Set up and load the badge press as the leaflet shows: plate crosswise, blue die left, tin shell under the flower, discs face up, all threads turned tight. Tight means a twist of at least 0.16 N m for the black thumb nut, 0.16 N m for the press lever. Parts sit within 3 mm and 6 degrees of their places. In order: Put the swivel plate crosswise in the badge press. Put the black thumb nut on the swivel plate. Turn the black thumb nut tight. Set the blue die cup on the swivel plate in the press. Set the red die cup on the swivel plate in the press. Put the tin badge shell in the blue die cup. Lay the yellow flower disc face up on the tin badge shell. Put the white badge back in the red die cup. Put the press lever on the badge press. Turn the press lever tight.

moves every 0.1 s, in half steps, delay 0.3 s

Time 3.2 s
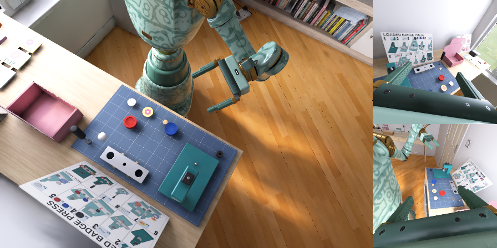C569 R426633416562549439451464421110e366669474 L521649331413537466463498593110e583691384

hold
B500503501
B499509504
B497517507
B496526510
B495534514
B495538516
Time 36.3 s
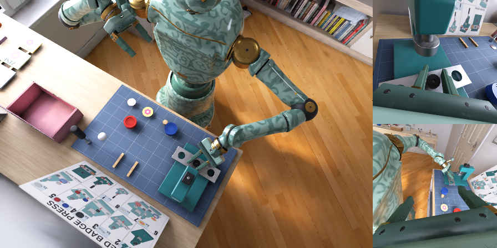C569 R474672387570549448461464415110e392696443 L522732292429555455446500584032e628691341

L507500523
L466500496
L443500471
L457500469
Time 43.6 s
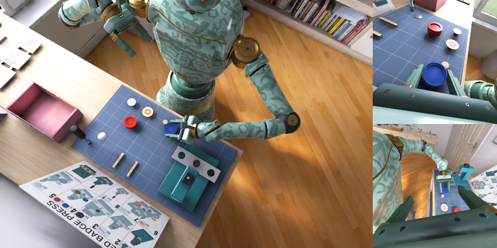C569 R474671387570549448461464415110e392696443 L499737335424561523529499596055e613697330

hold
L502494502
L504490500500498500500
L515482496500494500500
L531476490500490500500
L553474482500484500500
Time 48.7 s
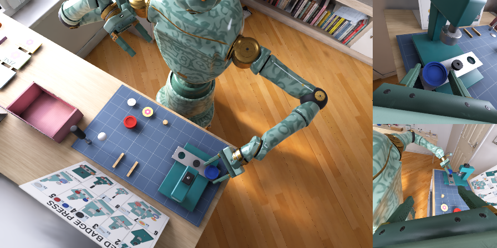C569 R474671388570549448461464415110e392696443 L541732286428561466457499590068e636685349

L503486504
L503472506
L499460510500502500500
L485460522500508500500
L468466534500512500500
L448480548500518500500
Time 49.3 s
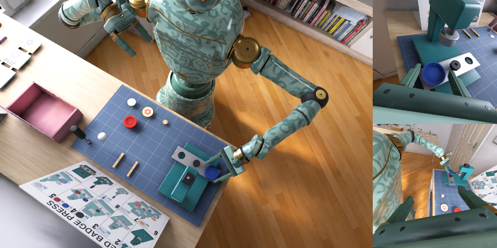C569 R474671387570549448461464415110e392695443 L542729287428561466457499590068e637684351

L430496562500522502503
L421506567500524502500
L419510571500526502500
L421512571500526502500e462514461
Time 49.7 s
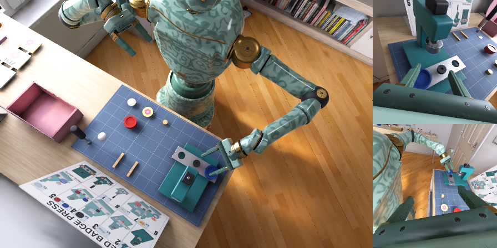C569 R474671388570549448461464415110e392695443 L535722294425561473465499594068e636684349

L421512571500526502500
L419510573500526502500
L421512571500526500500
L421510571500526500500
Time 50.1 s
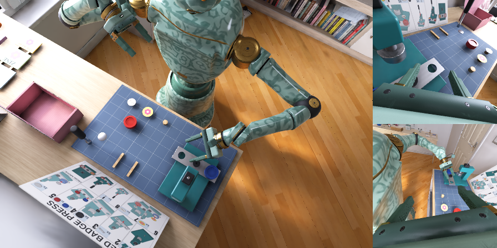C569 R474671387570549448461464415110e392695443 L517725309421560487484499599071e628688341

L419510569500524502500
L416508560500520502500e418518460
L411506550500514502500e410514463
L407502537500508502500
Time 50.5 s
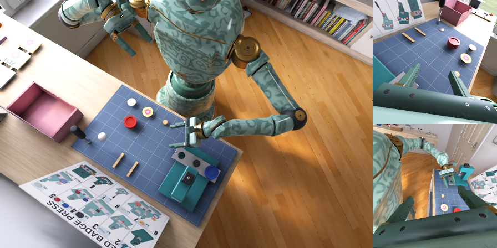C569 R474671387570549448461464415110e392695443 L499727324420559503504500600071e615693331

L404500527500504500500
L413500518
L426498513
L451498508
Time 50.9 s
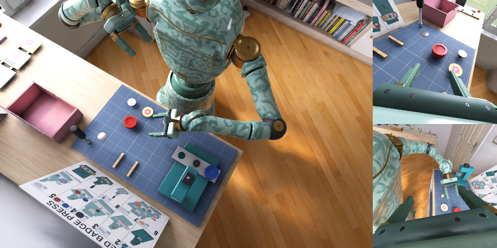C569 R474671387570549448461464415110e392695443 L479729335420558513516500599071e595697323

L471498505
L486498502
hold
hold
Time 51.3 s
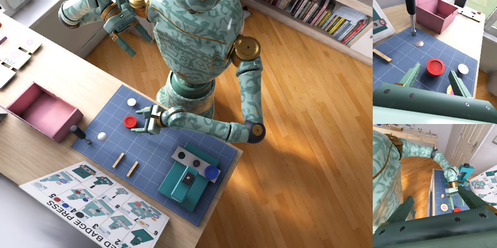C569 R474671388570549448461464415110e392695443 L463729339420559514517500599071e578700320

hold
hold
L496504502
L492510503
L483518508500502500500
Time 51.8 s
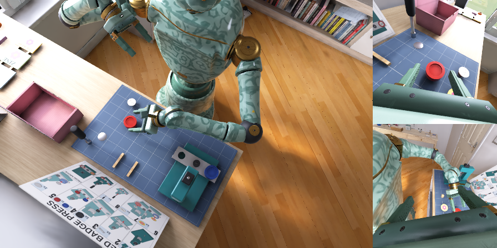C569 R474671388570549448461464415110e392695443 L461729339420559513516500599071e576700320

L479524510
L481526508
L485524504
L492516503500500502500
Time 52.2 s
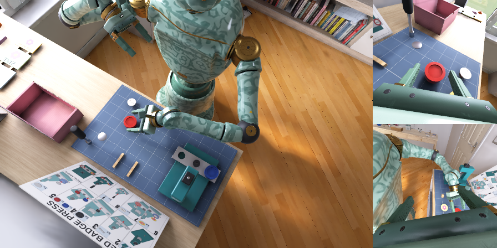C569 R474671388570549448461464415110e392695443 L458732340420559514517500599071e574701321

L498508502
L502504500
hold
hold
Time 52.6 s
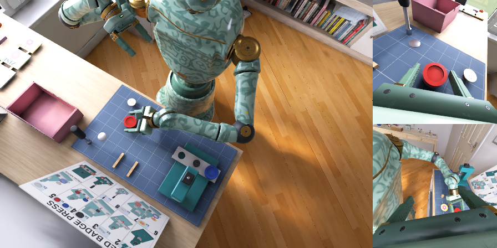C569 R474671387570549448461464415110e392695443 L455737341420558514517500598071e570705322

L500498502500500500460
L500498502500500500460
L500498500500500500460
L500500500500500500490
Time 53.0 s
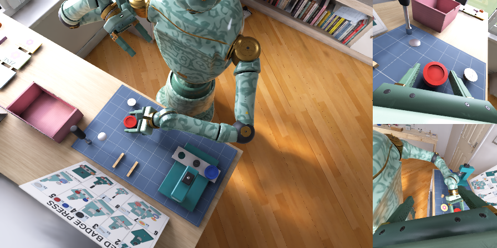C569 R474671388570549448461464415110e392695443 L455737341420558514517500598071e571705322

L500500500500500500490
L500500500500500500490
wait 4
L502494500
L504488500
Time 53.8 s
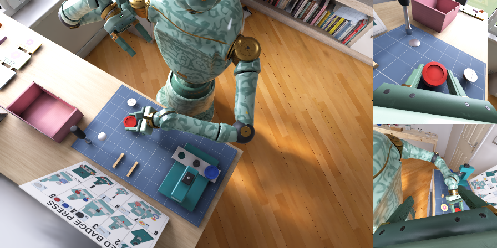C569 R474671388570549448461464415110e392695443 L455737341420558514517500598055e571705322

L514476500
L529468495
L549458492e549468492
L568450488
L580450486500500500500
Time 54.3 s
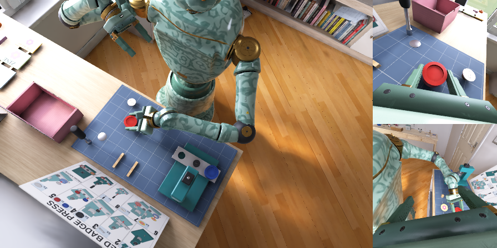C569 R474671387570549448461464415110e392695443 L456735341420558514517500599055e572704321

L587456484500498500500
L589466477500494500500
L589478466500490500500
L590494458500482500500
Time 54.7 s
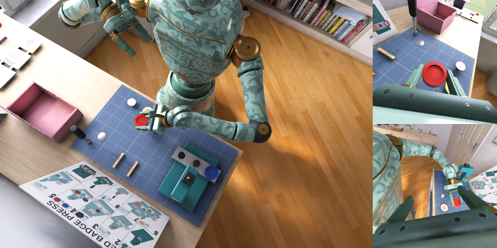C569 R474671387570549448461464415110e392696443 L470725338420558513517500599055e586697321

L591506450500476500500
L589514446500474500500
L589516444500472500500
L590518442500470500500
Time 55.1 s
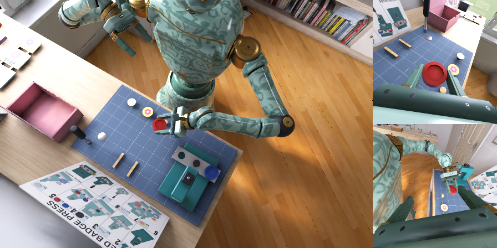C569 R474671387570549448461464415110e392696443 L490720331419558506508500600055e607693327

L587516446500472498500
L580514451500474498500
L565512460500480500500
L546508471500486500500
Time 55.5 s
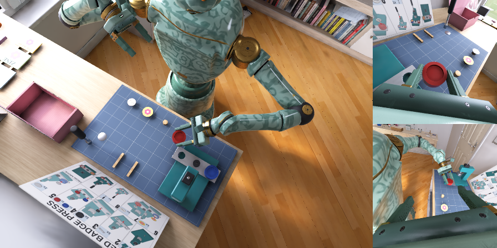C569 R474671387570549448461464415110e392696443 L510724319419558489486500599055e625690339

L528504483500490500500
L515502492
L504500498
hold
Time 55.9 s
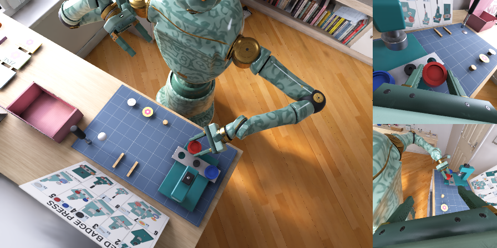C569 R474671388570549448461464415110e392696443 L524727310422558477471499596055e635686348

hold
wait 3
L494498499
L484498496
L471498492
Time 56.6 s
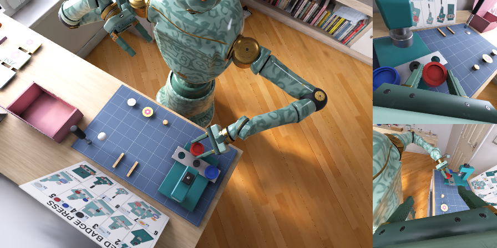C569 R474671387570549448461464415110e392695443 L526727309422558475469500595055e636685349

L461500489
L455500487e464514463
L453498486e462510463
L463500489
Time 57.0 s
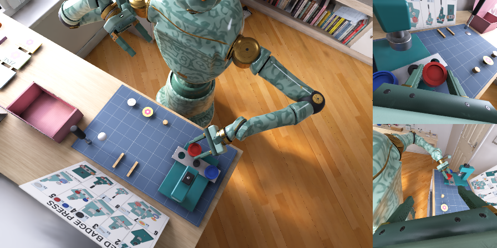C569 R474671388570549448461464415110e392695443 L522727308422558475469500595055e633687346

L473506493
L484508496
L494510499
L500512502
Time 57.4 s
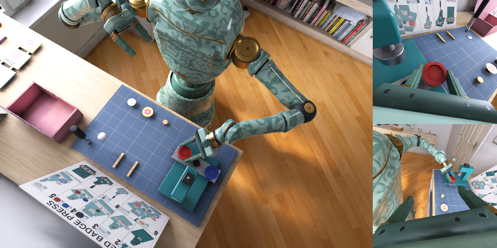C569 R474671387570549448461464415110e392695443 L514727305422558475469500595055e625690338

L502514502
L500510502
L500506500
hold
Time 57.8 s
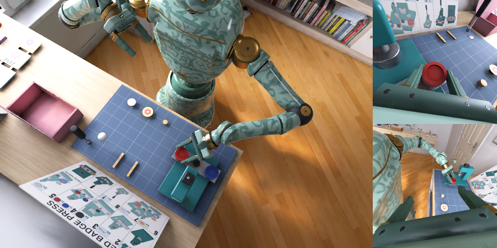C569 R474671387570549448461464415110e392695443 L511730304422558475469500595055e623692337

hold
hold
hold
L500500500500500500513
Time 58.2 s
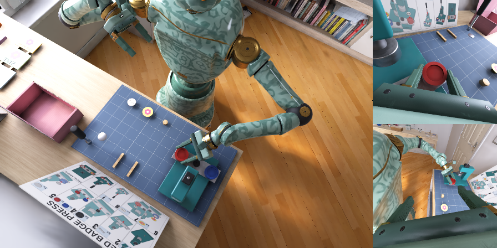C569 R474671388570549448461464415110e392695443 L511732304422558475469500595055e623692337

hold
L500500502
hold
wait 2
L504494500
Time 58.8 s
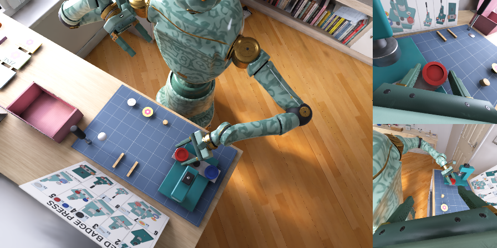C569 R474671387570549448461464415110e392695443 L511732304422558475469500595068e623692337

L504486502
L503472504
L499462506500502500497
L483462510500504500500
L462468514500506502496
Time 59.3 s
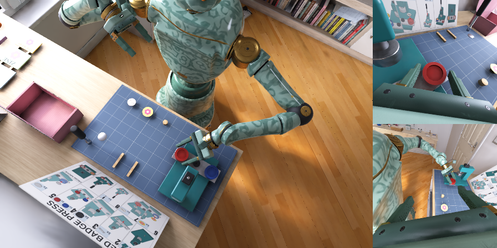C569 R474671387570549448461464415110e392695443 L511730304422558475469500595068e623692337

L438484517500506502500
L419500520500508500494
L408508525500508500500e419518456
L404514525500508502496e414520461
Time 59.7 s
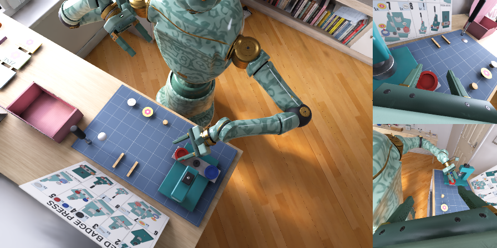C569 R474671388570549448461464415110e392695443 L505723306421557477472500596061e621691335

L402516524500508502500e409524467
L402518526500506502500e406526475
L402518526500506502500e408524481
L404516527500508502500e407520487
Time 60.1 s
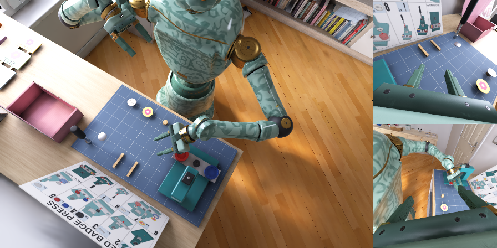C569 R474671388570549448461464415110e392695443 L485725311420557482479500598051e604695326

L402516524498508502500e406520495
L402516524498508502497e405518501
L404518527500508502497e407514507
L406518525500506502500
